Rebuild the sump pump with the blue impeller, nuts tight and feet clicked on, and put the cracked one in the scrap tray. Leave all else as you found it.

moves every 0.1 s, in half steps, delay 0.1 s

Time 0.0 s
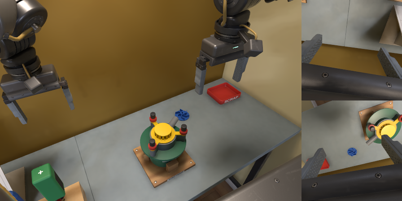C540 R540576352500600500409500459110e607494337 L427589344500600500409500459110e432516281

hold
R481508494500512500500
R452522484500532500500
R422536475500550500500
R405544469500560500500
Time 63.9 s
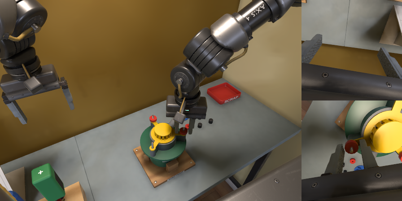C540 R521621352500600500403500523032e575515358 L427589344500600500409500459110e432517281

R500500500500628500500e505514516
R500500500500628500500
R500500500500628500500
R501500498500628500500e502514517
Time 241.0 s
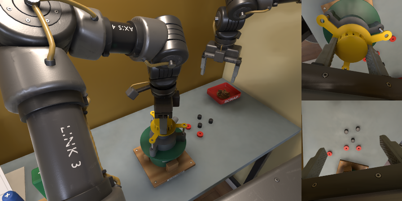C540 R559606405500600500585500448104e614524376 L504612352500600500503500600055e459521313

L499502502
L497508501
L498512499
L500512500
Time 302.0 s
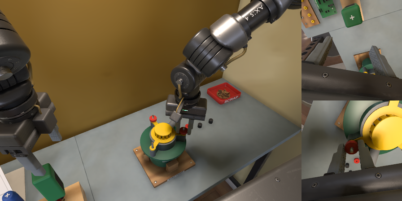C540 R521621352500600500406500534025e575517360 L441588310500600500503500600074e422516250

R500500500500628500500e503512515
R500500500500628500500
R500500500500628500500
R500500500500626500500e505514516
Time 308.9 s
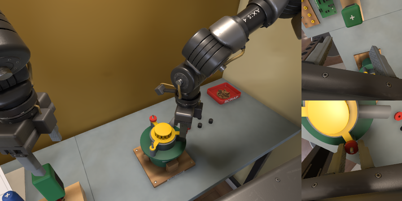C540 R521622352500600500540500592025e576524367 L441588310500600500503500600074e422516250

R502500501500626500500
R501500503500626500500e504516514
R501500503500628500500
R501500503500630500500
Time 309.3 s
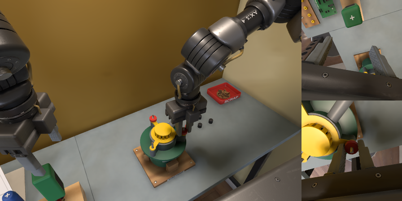C540 R521622352500600500596500530025e576527370 L441588310500600500503500600074e422516250

R501500503500630500500e502514513
R502500501500626500500
R502500501500628500500
R502500501500628500500e501514510
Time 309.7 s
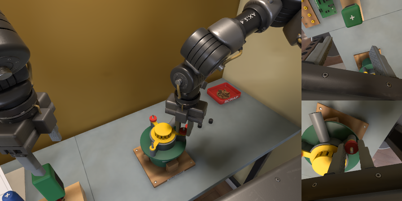C540 R521622352500600500584500446025e576530372 L441587310500600500503500600074e422516250

R502500501500628500500
R502500501500628500500
R502500501500628500500e501514510
R502500501500620500500
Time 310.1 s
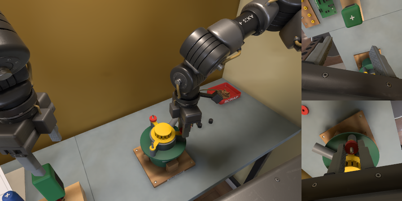C540 R521622352500600500512500401025e576533374 L441588310500600500503500600074e422516250

R502500501500580500500
R502500501500534500500
hold
hold
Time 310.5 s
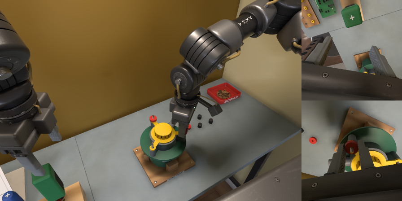C540 R521622352500600500457500410025e576535375 L441588310500600500503500600074e422516250

R502500501500450500510
R502500501500402500507e502484492
R502500501500374500500
R501498498500370500500
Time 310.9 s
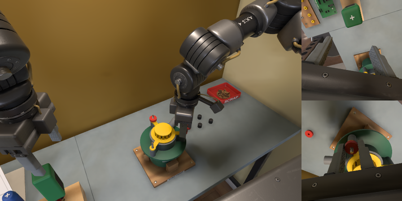C540 R521622352500600500474500403025e576534375 L441588310500600500503500600074e422516250

R501498498500370500500
R501500498500372500500e501480487
R500500500500372500500
R500500500500370500500
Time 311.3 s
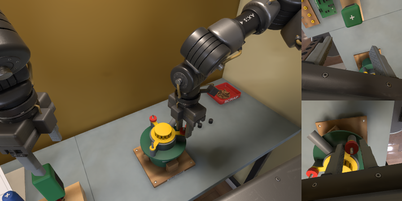C540 R521622352500600500566500424032e576531373 L441588310500600500503500600074e422516250

R500500500499370502500
R500500500499372502500e502482488
R500498500502372501500
R500498500502372501500
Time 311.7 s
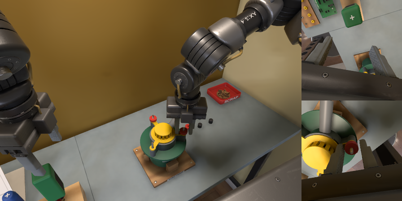C540 R521622352500600499600500502032e576528371 L441588310500600500503500600074e422516250

R500500500500372500500
R500500500500374500500e501484487
R502500501500372500500
R503500499500372500500
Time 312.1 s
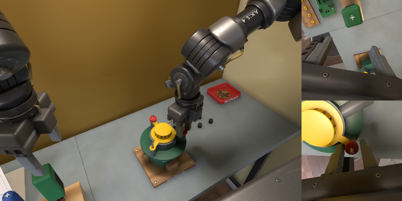C540 R521622352500600500563500578032e576525368 L441588310500600500503500600074e422516250

R501500498500370500500e499482486
R500500500500374500500
R500498500500374500500
R500500500500372500500e500482484
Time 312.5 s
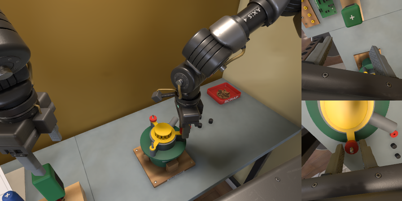C540 R521622352500600500481500598032e575521365 L441587310500600500503500600074e422516250

R500500500499372502500
R500500500500372500500
R500500500500374500500
R500498500500374500500e496482479
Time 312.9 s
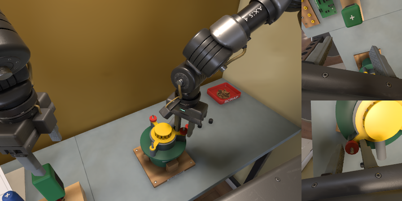C540 R521622352500600500413500549032e575518362 L441588310500600500503500600074e422516250

R500500500500372500500
R500500500500380500500
R500500500500420500500
hold
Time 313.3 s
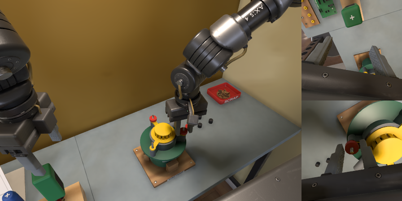C540 R521622352500600500406500466032e574515358 L441588310500600500503500600074e422516250

hold
R500500500500500500500
hold
hold
R500500500500546500469
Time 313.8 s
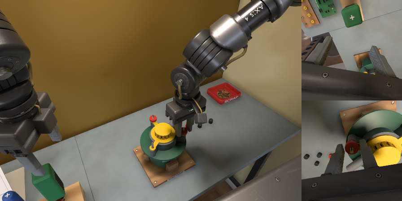C540 R521622352500600500412500452032e574515358 L441588310500600500503500600074e422516250

R500500500500590500500e504506509
R500500500500616500500
R502500501500618500500
R501500498500620500500
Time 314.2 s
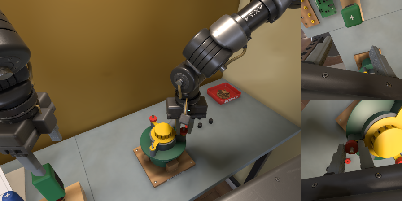C540 R521622352500600500400500508025e574516359 L441588310500600500503500600074e422516250

R501500498500620500500e505512516
R500500500500618500500
R500500500500618500500
R500500500500620500500e505514516
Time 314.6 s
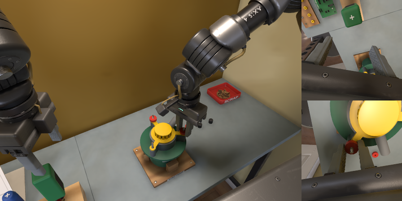C540 R521622352500600500437500578024e575519363 L441587310500600500503500600074e422516250

R500500500500620500500
R500500500500620500500
R500500500499620502500e504512514
R500500500500618500500
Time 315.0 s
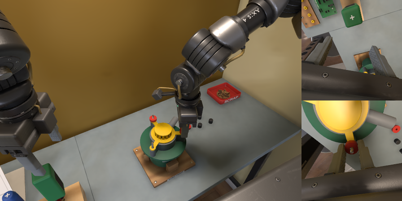C540 R521622352500600500513500599024e575522366 L441588310500600500503500600074e422516250

R500500500500620500500
R500500500500618500500
R500500500500618500500e503514511
R500500500500618500500
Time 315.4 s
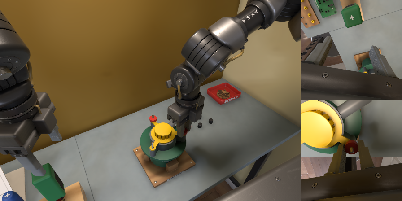C540 R521622352500600500581500559024e576525369 L441588310500600500503500600074e422516250

R502500501500618500500
R502500501500620500500
R502498501500618500500e501512510
R502500501500620500500
